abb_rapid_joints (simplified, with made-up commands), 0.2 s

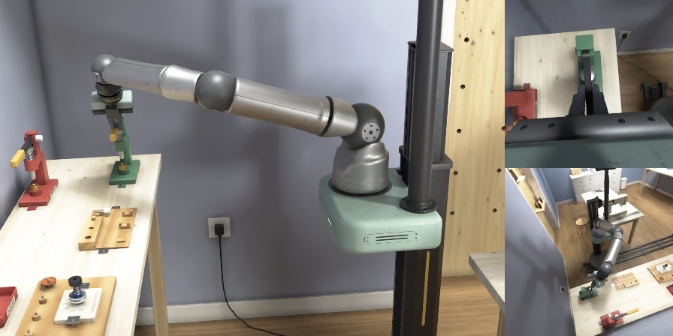R joints -12 70 -77 58 44 69 50, 686 -297 182, 1 -50 -87, -100 0 -2, 12. Torso joints 507. Base. Camera 434 1587 794, -7 -92 -38, -100 9 -4
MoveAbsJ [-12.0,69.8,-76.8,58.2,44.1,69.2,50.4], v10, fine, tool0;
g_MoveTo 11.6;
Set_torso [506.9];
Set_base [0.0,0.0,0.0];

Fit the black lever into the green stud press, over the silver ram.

MoveAbsJ [-11.3,70.4,-77.1,57.0,43.8,69.5,51.7], v30, fine, tool0;
g_MoveTo 6.2;
Set_base [0.0,0.2,0.0];
